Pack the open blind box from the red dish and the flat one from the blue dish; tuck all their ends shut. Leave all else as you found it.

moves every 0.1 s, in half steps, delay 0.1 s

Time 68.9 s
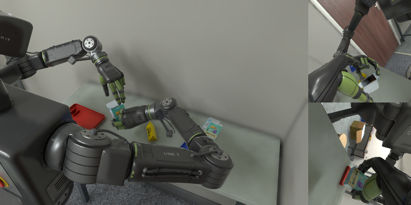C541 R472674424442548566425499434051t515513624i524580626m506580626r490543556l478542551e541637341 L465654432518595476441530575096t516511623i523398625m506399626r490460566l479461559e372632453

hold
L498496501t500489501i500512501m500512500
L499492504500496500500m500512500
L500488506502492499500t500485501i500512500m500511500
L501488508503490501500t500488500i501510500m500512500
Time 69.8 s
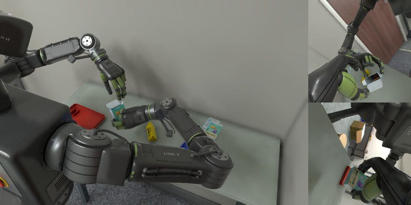C541 R472674424442548566425499434051t515513624i524580626m506580626r490543556l478542551e541637341 L466651435520596481432528568056t515488624i524418626m506417625r490460566l479461559e371630453

L513498506506478500500t500491500i500511500m500511500
L513498506506478500500t500497500i500506500m500505500e492488503
L514500503506478498500t500497500i500503500m500503500e492486503
L514502503504478499500i500502499m500502499
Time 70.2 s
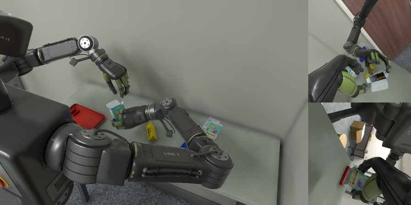C541 R472674424442548566425499434051t515513624i524580626m506580626r490543556l478542551e541637341 L470652437522597488422525557032t515478625i524431626m506430626r490460566l479461559e369628454

L513504502504478501500t501489498i499506499m500506498r500500498l500500499
L515506499506478500500t500496499i500502499m500502499r500500499l500499500
L515506499506478498500t501490498i499504499m500505499r500500498l500500498
L512506498506478498500t499504501i500497501m500497501r500500501l500500501
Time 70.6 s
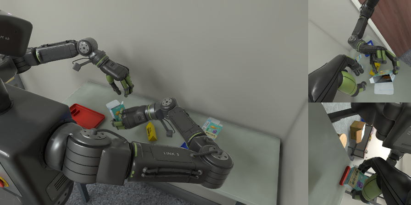C541 R472674424442548566425499434051t515513624i524580626m506580626r490543556l478542551e541637341 L474653438524597497412523542021t516471623i523435625m506434624r490460565l479461559e368626454

L510508498504480501500
L509506497503484501500
L507506495502490499500
L505504496504492499500
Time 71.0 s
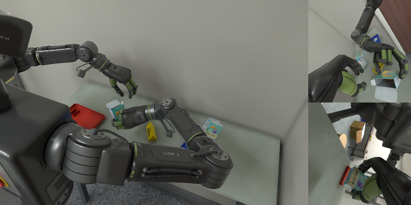C541 R472674424442548566425499434051t515513624i524580626m506580626r490543556l478542551e541637341 L477655438523597502407521531027t515474624i523432626m506432625r490460566l478461560e369625454

L503504497
Rt502518498m499491498
hold
hold
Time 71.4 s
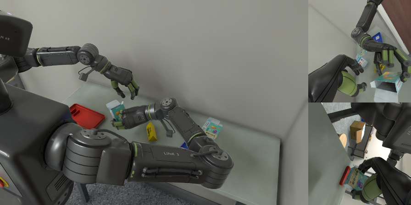C541 R472674424442548566425499434051t515513624i524580626m506579626r490543556l478542551e541637341 L478656437524597504406521528028t515475624i523432626m506432625r490460566l478461560e370625454

hold
hold
hold
L501510496498502501500
L506520494496504501500
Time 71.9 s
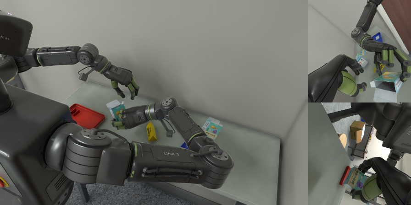C541 R472674424442548566425499434051t516513624i523580626m506579626r490543556l478542551e541637341 L478656437523597504406521528028t515475624i523432626m506432625r490460566l478461560e370625454

L498516490
L490504489
L481496488
L477494485e484494502
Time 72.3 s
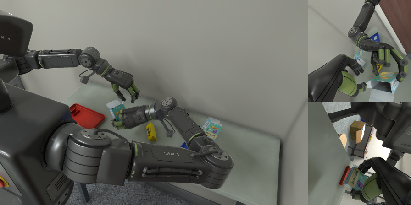C541 R472674424442548566425499434051t516513624i524580626m506579626r490543556l478542551e541637341 L478659436523597502407521529028t514474624i523432626m506432625r490460566l478461560e370627454

Rt500518498m500492498 L480496486t501500500e484494502
L484498486e485498501
L486504486
L490508484
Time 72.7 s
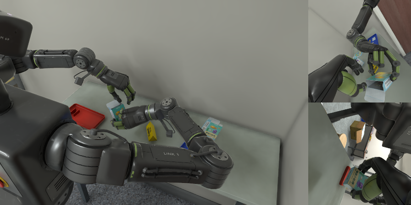C541 R472674424442548566425499434051t515513625i523580626m506579625r490543556l478542551e541637341 L474659433523597502407521529028t515474624i523432626m506432625r490460566l478461560e367626454

L496512484
L500512487
hold
L497496499
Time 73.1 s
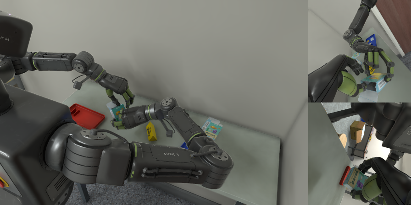C541 R472674424442548566425499434051t515513625i523580626m506579625r490543556l478542551e541637341 L473662430523597502407521529028t515474624i523432626m506432625r490460566l478461560e366627454

L495490504
L495488504
L495488504
L492488501
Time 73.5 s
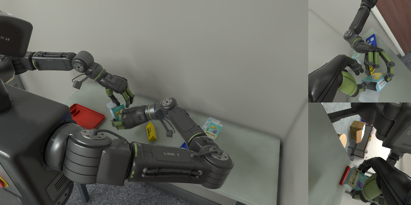C541 R472674424442548566425499434051t515513625i523580626m506579625r490543556l478542551e541637341 L473661431523597502407521529028t515474624i523432626m506432625r490460566l478461560e366627454

L484482497
L473476491
L458478479
L448486468
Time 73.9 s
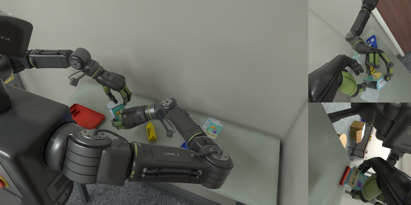C541 R472674424442548566425499434051t515513625i523580626m506579625r490543556l478542551e541637341 L470657430523597502407521529028t515474624i523432626m506432625r490460566l478461560e363625454

L451498465
L464506466
L480514475
L495518487
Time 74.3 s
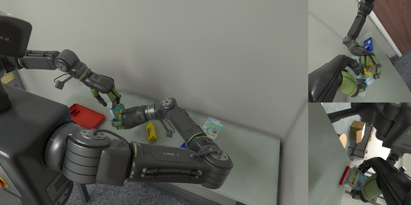C541 R472674424442548566425499434051t515513625i523580626m506579625r490543556l478542551e541637341 L460656423523597503407521529028t515474624i523432626m506432625r490460566l478461560e356625453

L506512498
Rt500519497 L511502507
L513496512
L514494514
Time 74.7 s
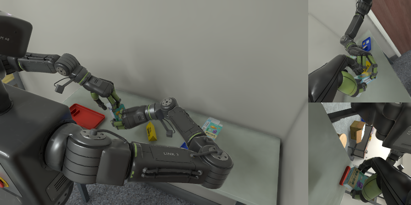C541 R472674424442548566425499434051t515513625i523580626m506579625r490543556l478542551e541637341 L461659423523597502407521529028t515474624i523432626m506432625r490460566l478461560e356627453

L514496514
L514500510
L515504507e516494503
L514508503e513498502
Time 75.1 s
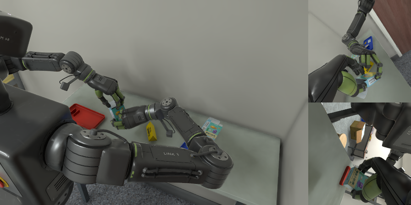C541 R472674424442548566425499434051t514513624i523580626m506580625r490543556l478542551e541637341 L465659426523597502407521529028t515475624i523432626m506432625r490460566l478461560e359627454

L510512498
L508512493
hold
L496496499
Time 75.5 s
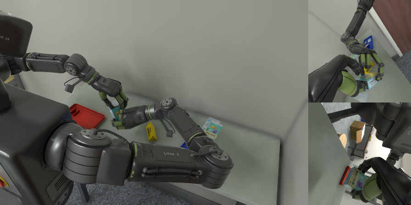C541 R472674424442548566425499434051t514513624i523580626m506580625r490543556l478542551e541637341 L468662426523597502407521529028t515475624i523432626m506432625r490460566l478461560e362627454

L492492503
L495488504
L494488502
L497488503t500495500i500506500m500504500
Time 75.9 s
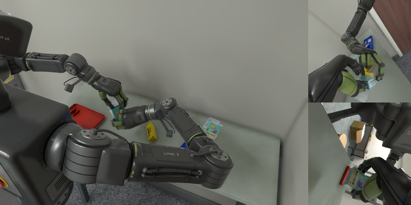C541 R472674424442548566425499434051t514513624i523580626m506580625r490543556l478542551e541637341 L467661426523597502407521529028t515475624i523432626m506432625r490460566l478461560e361627454

L501486508
L505482513t500495500i500506500m500505500
L505480519t500496500m500505500
L506482523t500497499i500503499m500501499
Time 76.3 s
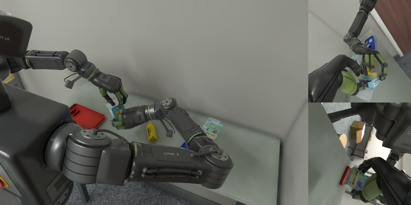C541 R472674424442548566425499434051t514513624i523580626m506580625r490543556l478542551e541637341 L468658428523597502407521529018t515470624i523438626m506436625r490460566l478461560e362625454

L504488516t501486495i499508497m500506497r500500498l501500498
Lt500496499i500503499m500502499r500500499l501500500
Lt501489496i499506498m500506498r500500498l500500498
Lt502484493i499508497m500509497r500500497l500500497
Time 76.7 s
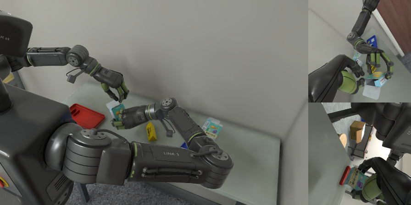C541 R472674424442548566425499434051t514513624i523580626m506580625r490543556l478542551e541637341 L469656432523597502407521529003t516460622i523444624m506441623r490460565l479461559e362624454

L492496501t502483493l501500497
L457488518502500499500t499507503i501496501m500496502r500500502l500500502
L427482533504500499500t499513505i501494502m500493504r500500502l500500502
L431496540r500500502
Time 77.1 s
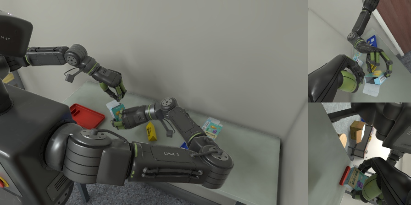C541 R472674424442548566425499434051t514513624i523580626m506580625r490543556l478542551e541637341 L466655433523597503407521529000t516454620i523446623m506446622r490460563l479461557e358624454

L454514538r500500501l500500501
Rt502518497 L472528529500500500500
L482532521i500499500
L494530506
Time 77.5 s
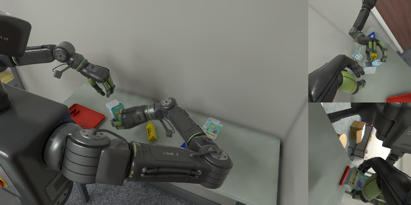C541 R471674424442548566425499434051t514514624i523580626m506580625r490543556l478542551e541637341 L455657441524597504407522530011t515466624i524440625m506440625r490460566l478461559e347625451

L504524492
L512508481e512500504
L518494474e520492508
L521488471
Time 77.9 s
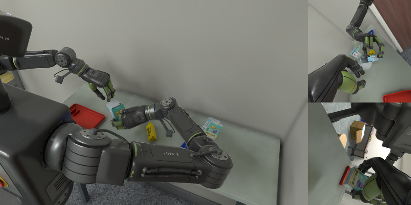C541 R471674424442548566425499434051t515513624i523580626m506580625r490543556l478542551e541637341 L455662441524597504407521529012t515467624i524440625m506440625r490460566l478461559e347627451

L520490474
L520490474
L518492472
L516492475
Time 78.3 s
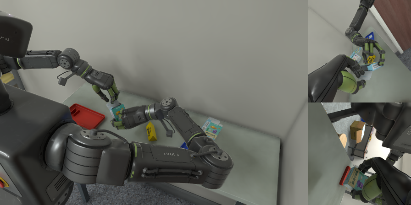C541 R472674424442548566425499434051t515513624i523580626m506580625r490543556l478542551e541637341 L460660435524597504407521529012t515467624i524440625m506440625r490460566l478461559e352626453

L515492477502498499500
L515496477511498500500
L511502479518498502500
L511504483513500508500t501499500
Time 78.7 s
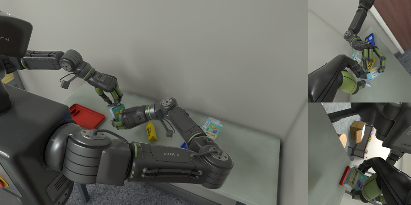C541 R472674424442548566425499434051t515513624i524580626m506579625r490543556l478542551e541637341 L464659430523597508407520529013t514468624i524440625m506440625r490460566l478461559e357626453

L510504488505502515500
L509506488511500517500
L505508490517500517500
L502504493514500514500
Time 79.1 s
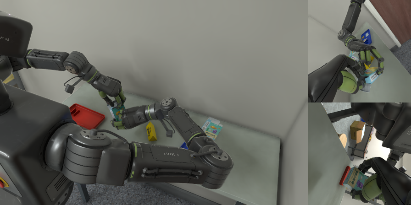C541 R472674424442548566425499434051t516513624i524580626m506579625r490543556l478542551e541637341 L466661428514598517405508531011t515467624i524440625m506441625r490460566l478461559e366623455

Rt499518498 L501498496506500511500m500497501
L497492497501500502500m501496502
L496486499499500492500
L492482503498500488500m501496502
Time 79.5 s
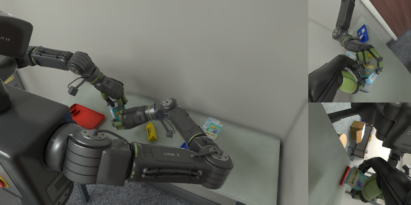C541 R472674423442548566425499434051t516513625i524580626m506579625r490543556l478542551e541637341 L466661427507597523405500531011t515467624i524440625m506442624r490460566l478461559e371620455

L489480506500500487500m500499500
L486484509504500488500m500501500
L486492509509498488500e474498499
L491500505
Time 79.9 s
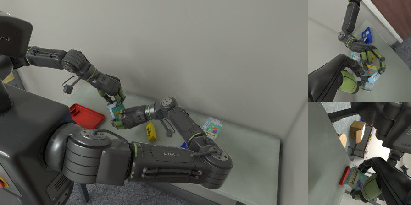C541 R472674424442548566425499434051t515513625i524580626m506579625r490543556l478542551e541637341 L465657428516596523405508531013t515467624i524440625m507439626r490460566l478461559e365621455

L496506499
L499508498
L499508498
L496506501
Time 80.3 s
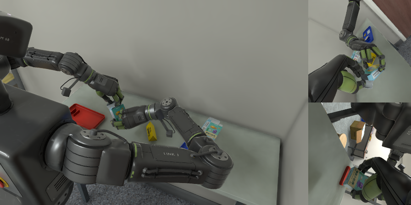C541 R472674424442548566425499434051t515513625i524580626m506579625r490543556l478542551e541637341 L464658429518595526405510530012t515467624i524440625m507440626r490460566l478461559e363621455

L493504505
L493504505
L493504505
L495502504487502500500
